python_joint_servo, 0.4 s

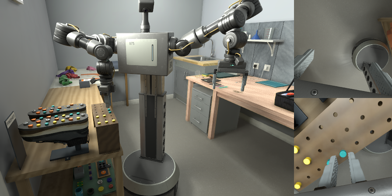R joints 104 12 -112 117 -67 3 -91, 430 -92 193, 1 0 -100, -97 -25 -1, 22. L joints -12 122 5 120 -66 23 130, 366 516 328, 0 0 -100, 0 -100 0, 110. Torso joints 803. Base. Camera 1236 421 569, -89 -31 -34, -33 95 -1
right.servo_j([1.813, 0.209, -1.952, 2.049, -1.170, 0.057, -1.588])
right.gripper.move(0.022)
left.servo_j([-0.204, 2.134, 0.091, 2.094, -1.157, 0.401, 2.264])
left.gripper.move(0.110)
torso.move(0.803)
base.move(0.000, 0.000, 0.000)

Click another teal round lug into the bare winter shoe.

right.servo_j([1.771, 0.201, -1.974, 2.029, -1.160, 0.014, -1.603])
left.servo_j([-0.202, 2.133, 0.090, 2.094, -1.157, 0.401, 2.263])
